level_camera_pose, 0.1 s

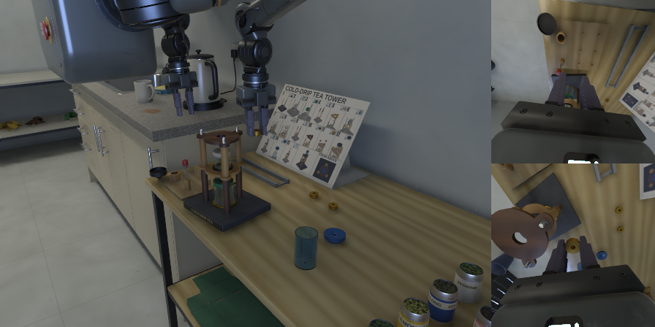R 22 311 994, 0 100 0, 93 -1 36, 27. L -202 306 1200, 8 98 -15, 88 0 47, 28. Base. Camera 1312, -1 38 93, 100 2 0
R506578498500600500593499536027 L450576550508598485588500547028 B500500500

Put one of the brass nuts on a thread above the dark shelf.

R499568502500600500588500548022
